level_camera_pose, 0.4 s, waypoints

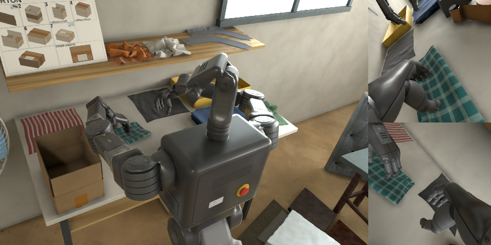R -16 877 1260, 0 100 0, -74 0 68, 44, tips 15 17 124, 21 76 125, 4 76 125, -13 77 122, -27 79 109. L -210 981 1175, 0 100 0, -77 0 -64, 66, tips 15 -6 124, 21 -87 125, 4 -87 125, -13 -87 121, -27 -89 109. Base. Camera 1805, 6 60 80, 99 -10 0
R496719565500600500426500568044t500500500i500500500m500500500r500500500l500500500 L447745544500600500423500436066t500500500i500500500m500500500r500500500l500500500 B500500500

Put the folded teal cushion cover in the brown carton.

R496719565500600500426500567045t500500501l500499500 L447748544500600500423500436066l500499500
